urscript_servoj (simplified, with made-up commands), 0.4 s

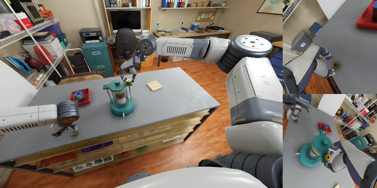R joints 108 37 -102 95 104 -51 -1, 582 -68 233, 0 0 -100, 55 83 0, 33, tips 15 23 124, 24 70 125, 6 70 125, -10 40 66, -22 39 59. L joints 101 49 -123 122 64 -97 150, 449 299 56, -1 0 -100, -26 -97 0, 37, tips 15 -21 125, 23 -73 125, 6 -73 125, -10 -40 66, -21 -39 60. Torso joints 673. Base. Camera 128 -21 567, 68 -18 -71, -26 -97 0
right: servoj([1.8787, 0.6518, -1.7781, 1.6526, 1.8217, -0.8909, -0.0156])
right: rq_move(169)
right: set_thumb([0.015, 0.023, 0.124])
right: set_index([0.024, 0.070, 0.125])
right: set_middle([0.006, 0.070, 0.125])
right: set_ring([-0.010, 0.040, 0.066])
right: set_little([-0.022, 0.039, 0.059])
left: servoj([1.7639, 0.8632, -2.1506, 2.1315, 1.1159, -1.6949, 2.6203])
left: rq_move(157)
left: set_thumb([0.015, -0.021, 0.125])
left: set_index([0.023, -0.073, 0.125])
left: set_middle([0.006, -0.073, 0.125])
left: set_ring([-0.010, -0.040, 0.066])
left: set_little([-0.021, -0.039, 0.060])
set_torso([0.673])
set_base([0.000, 0.000, 0.0000])

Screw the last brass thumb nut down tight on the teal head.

right: servoj([1.6853, 0.4872, -1.5416, 1.2337, 2.2067, -1.3745, -1.0947])
right: rq_move(168)
right: set_thumb([0.015, 0.022, 0.124])
right: set_index([0.024, 0.071, 0.125])
right: set_middle([0.006, 0.071, 0.125])
right: set_ring([-0.010, 0.041, 0.066])
right: set_little([-0.021, 0.039, 0.059])
left: servoj([1.7616, 0.8636, -2.1519, 2.1303, 1.1134, -1.6926, 2.6204])
left: set_thumb([0.015, -0.020, 0.124])
left: set_ring([-0.010, -0.040, 0.065])
left: set_little([-0.022, -0.039, 0.059])
set_torso([0.674])
set_base([0.000, 0.000, -0.0001])
